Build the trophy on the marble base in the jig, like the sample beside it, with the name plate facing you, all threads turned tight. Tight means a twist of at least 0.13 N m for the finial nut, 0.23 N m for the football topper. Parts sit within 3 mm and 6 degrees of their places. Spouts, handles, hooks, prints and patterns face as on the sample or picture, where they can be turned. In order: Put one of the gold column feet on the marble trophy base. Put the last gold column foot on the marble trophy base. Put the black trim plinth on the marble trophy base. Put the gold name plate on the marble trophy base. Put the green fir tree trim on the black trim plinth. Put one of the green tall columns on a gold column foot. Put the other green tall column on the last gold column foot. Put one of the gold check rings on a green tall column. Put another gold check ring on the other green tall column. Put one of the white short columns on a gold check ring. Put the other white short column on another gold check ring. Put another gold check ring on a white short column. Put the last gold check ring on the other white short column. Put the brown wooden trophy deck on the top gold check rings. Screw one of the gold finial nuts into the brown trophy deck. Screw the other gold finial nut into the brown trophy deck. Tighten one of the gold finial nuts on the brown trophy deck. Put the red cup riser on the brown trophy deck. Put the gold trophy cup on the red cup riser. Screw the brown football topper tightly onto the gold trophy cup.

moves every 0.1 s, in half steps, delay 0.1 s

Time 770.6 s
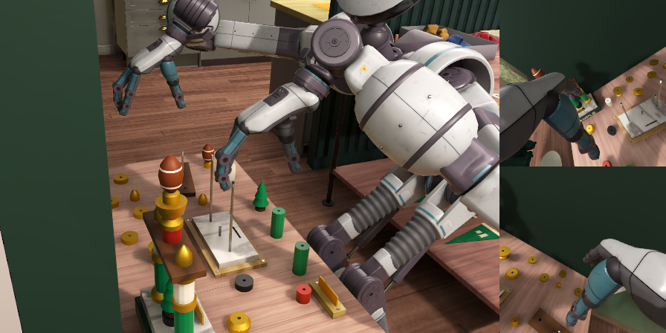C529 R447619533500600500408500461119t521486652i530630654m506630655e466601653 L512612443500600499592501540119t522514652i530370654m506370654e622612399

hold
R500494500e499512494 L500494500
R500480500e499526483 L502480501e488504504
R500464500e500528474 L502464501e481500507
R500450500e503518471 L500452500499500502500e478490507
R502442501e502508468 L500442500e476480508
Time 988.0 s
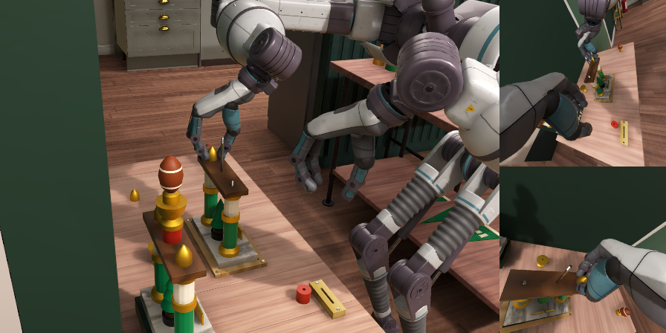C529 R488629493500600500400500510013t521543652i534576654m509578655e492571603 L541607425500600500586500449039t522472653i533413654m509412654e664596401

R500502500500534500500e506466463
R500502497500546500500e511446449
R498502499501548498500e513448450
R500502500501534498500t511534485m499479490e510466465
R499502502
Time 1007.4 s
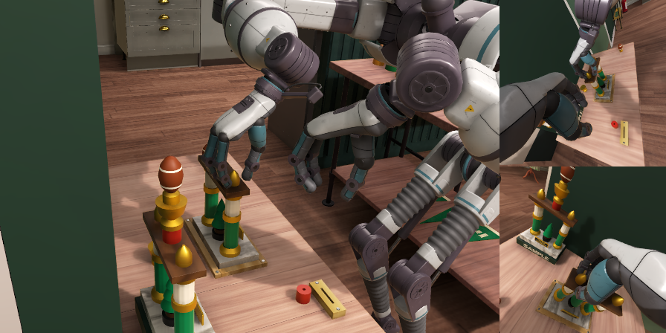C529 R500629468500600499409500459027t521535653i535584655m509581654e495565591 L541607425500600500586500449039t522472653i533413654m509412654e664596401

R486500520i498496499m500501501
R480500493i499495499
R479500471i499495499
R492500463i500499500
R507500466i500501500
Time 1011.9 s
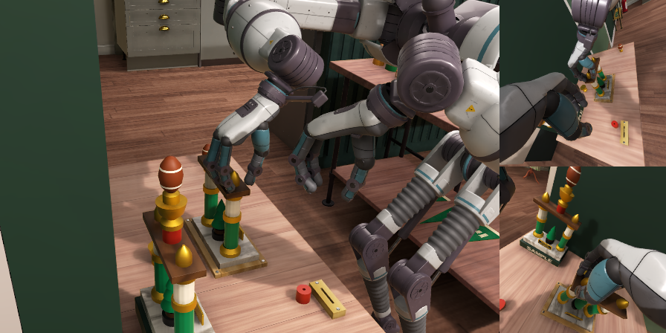C529 R502629463500600500409500459027t522536653i534582655m509584655e496565586 L541607424500600500586500449039t522472653i533413654m509412654e665596401

R487500530
R486500527
R488500528i499496499m501500500
R487500518m500501500
R479500492i499495498e502494494
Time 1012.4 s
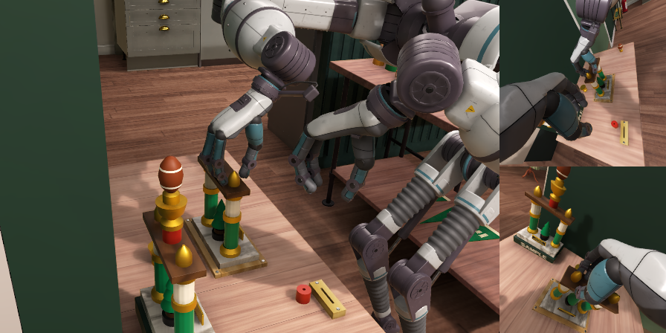C529 R499629470500600500409500459027t521535653i534584655m509580654e494566593 L541607425500600500586500449039t522472653i533413654m509412654e665596401

R477500470
R494500464i500499500
R510500468i500501501
R512498469t503502500i500502501
R516500470t505504500
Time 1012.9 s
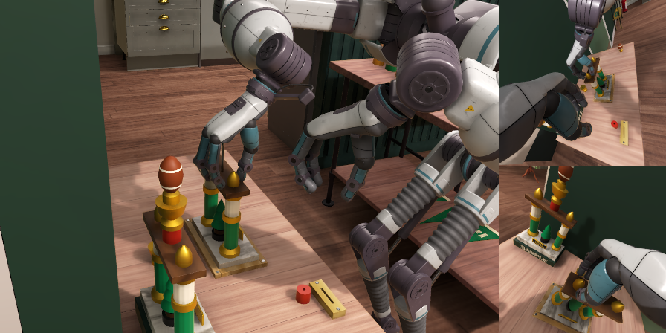C529 R497629465500600500409500459030t518531653i533580654m509581654e495565589 L541607425500600500586500449039t522472653i533413654m509412654e664596401

R532500479t505506499
R536502494t503506499
R519500511t500502500e499494504
R498500523t499499500e495494521
R491500530e494494525
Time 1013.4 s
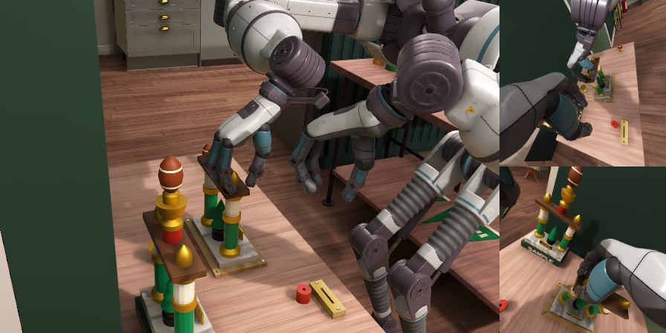C529 R503629462500600500409500459026t523536653i533581655m509584655e496566585 L541607424500600500586500449039t522472653i533413654m509412654e664596401

R495500528t499499500m500496499
R497500518m500495499
R501500506m500496499
Ri500497499
Ri500496499
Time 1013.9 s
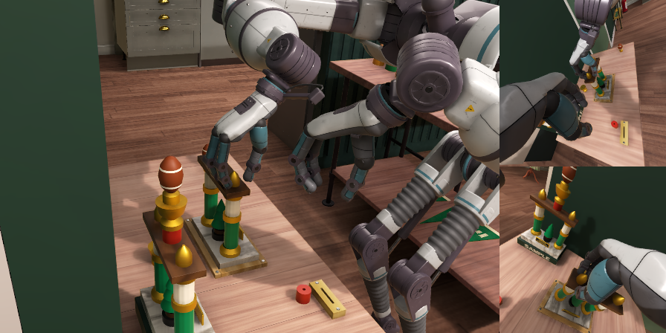C529 R501629466500600500409500459028t522535653i534584655m509582654e495565590 L541607425500600500586500449039t522472653i533413654m509412654e665596401

R499500504i500496499m500497499
R491500513i499495499
R487500522i499495499
R487500530i499494499m500500501
R488500521m500502501
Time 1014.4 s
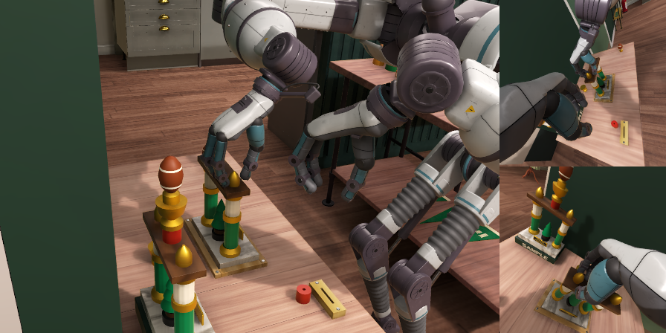C529 R499629469500600500409500459026t522535653i534584655m509579654e494565592 L541607424500600500586500449039t522472653i533413654m509412654e665596401

R480498493i499494499
R480498469
R493500461i499500500m500501500e507498466
R509502467i500503500e508496464
R512500469e509492467
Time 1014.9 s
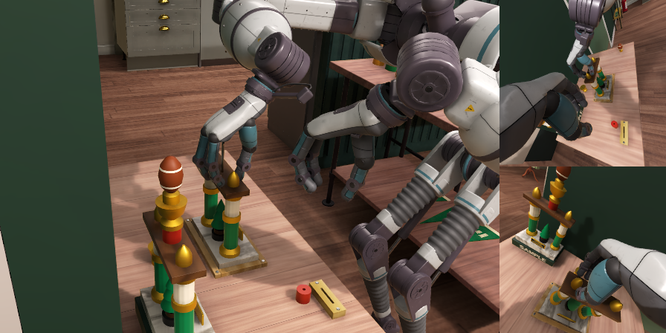C529 R497629466500600500409500459027t519532653i533578654m509581655e495566591 L541607425500600500586500449039t522472653i533413654m509412654e664596401

R517498473t504504500e509496467
R531500480t504506500
R536502494
R518500510t500501500
R497500522
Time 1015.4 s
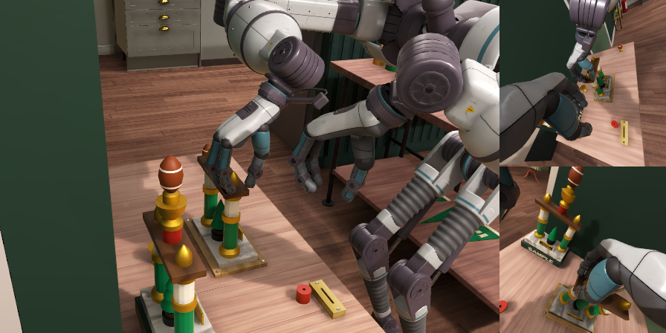C529 R503629461500600500409500459026t522536654i533581654m509584655e496565584 L541607424500600500586500449039t522472653i533413654m509412654e664596401

R491500530m500497499
R493500531m499496499
R488500531e494496530
R486500527m499496499e495492528
R487500530m500499500
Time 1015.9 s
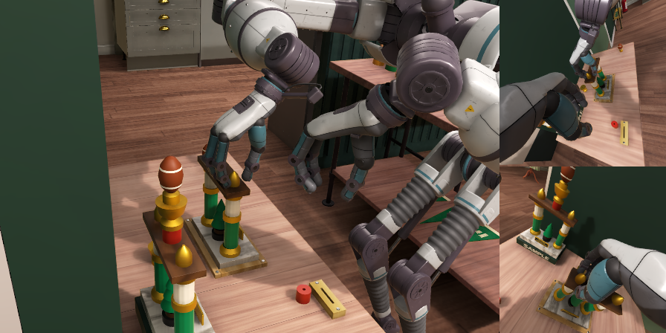C529 R500629468500600499409500459027t522535654i534585655m509581654e495566590 L541607425500600500586500449039t522472653i533413654m509412654e664596401

R486500520i500495500m500501500
R480500493i500495500
R479500468
R492500463i499500500
R509500467i500501500
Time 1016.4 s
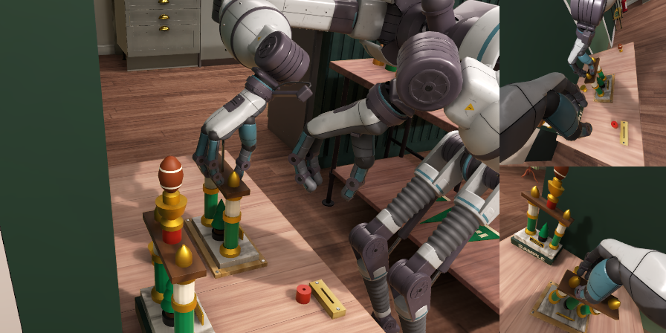C529 R496629467500600500409500459026t520534654i534580655m509581654e494566592 L541607425500600500586500449039t522472653i533413654m509412654e664596401

R512500469
R518500471t504504499e509494467
R531500480t504506499i500501500
R536500494
R518500510t501501500
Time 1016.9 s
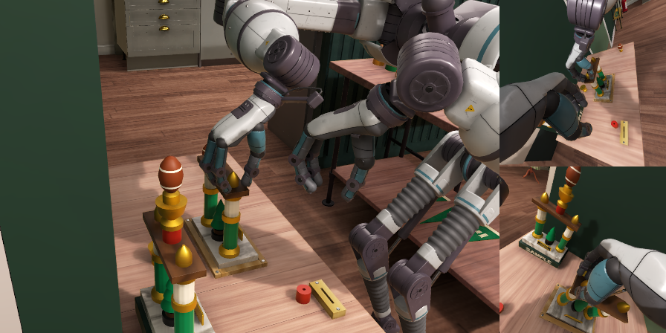C529 R502629461500600500409500459026t522535653i534581655m509581654e496565585 L541607424500600500586500449039t522472653i533413654m509412654e664596401

R497500522t499499500
R491500530m500497499
R493500531
R488500528m501496499e494496530
R487500525e496496524
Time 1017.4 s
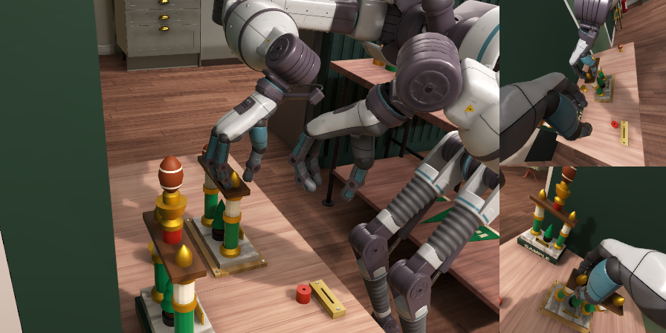C529 R501629467500600499409500459028t521535653i534584655m509582654e495566589 L541607425500600500586500449039t522472653i533413654m509412654e664596401

R488500528i499496499m501500500e495496528
R486500520i499495499m500501500
R479500492i499495499
R477500470i500497499
R492500463i501500500
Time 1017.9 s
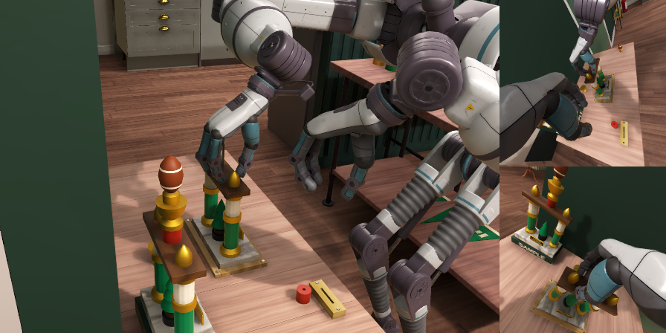C529 R497629469500600500409500459026t521535653i533580654m510581654e494565594 L541607425500600500586500449039t522472653i533413654m509412654e664596401

R509500467i500501500
R515500469e509492467
R518500471t505505499e509494467
R532500479t505506499i500501500e508494471
R536502494t503506499e504500483
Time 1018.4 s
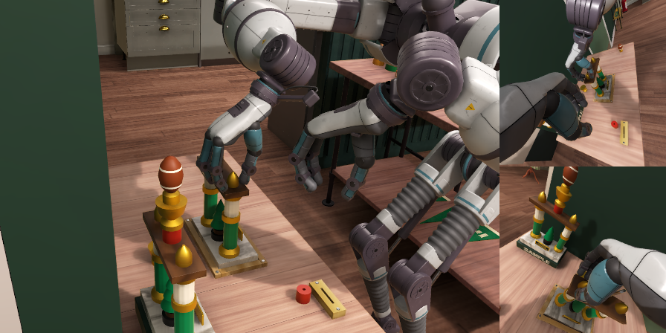C529 R499629462500600500409500459028t521533653i533581654m510581654e496565586 L541607425500600500586500449039t522472653i533413654m509412654e665596401

R518498510t501502500
R497500525t499500500
R491500530m499496499
R493500531t499499500
R488500528m499495499
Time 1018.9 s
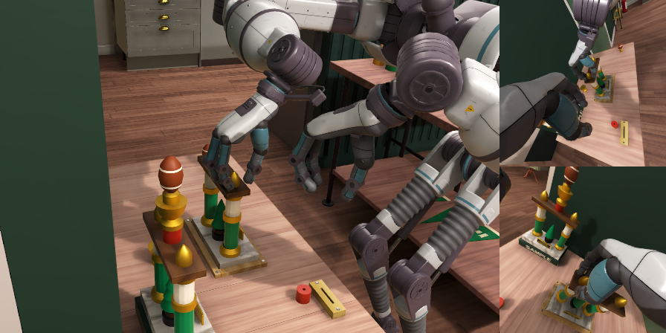C529 R502629465500600500409500459027t522536653i533581654m509584655e495565587 L541607425500600500586500449039t522472653i533413654m509412654e664596401

R486500527
R488500528i499496499m500500501
R486500520i499495499m500501500e497494518
R479500492i500495499e502494494
R477498470i500496500
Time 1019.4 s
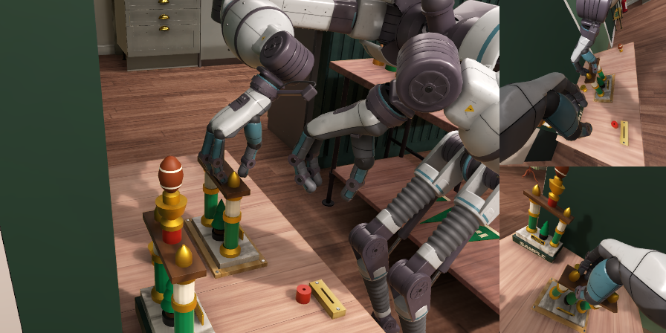C529 R498629471500600500409500459026t522535653i533581654m509581654e494566594 L541607425500600500586500449039t522472653i533413654m509412654e664596401

R495500462i500500501
R509502467
R512500469t503502500
R516500470t504504500
R532500479t504506500i500501500e508494471
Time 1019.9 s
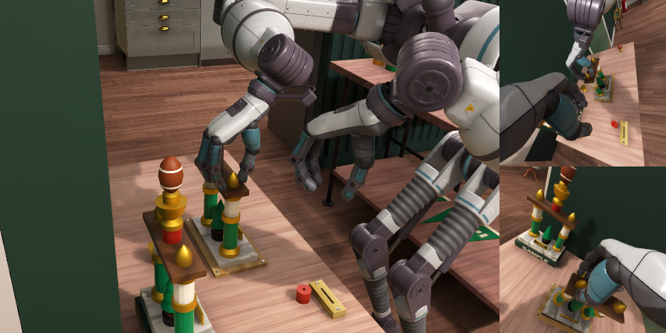C529 R498629463500600500409500459030t520530653i533581655m509581654e495566588 L541607425500600500586500449039t522472653i533413654m509412654e664596401

R536500494t503506500
R519500511t500502500
R498500523t499499500
R491500530
R491500530
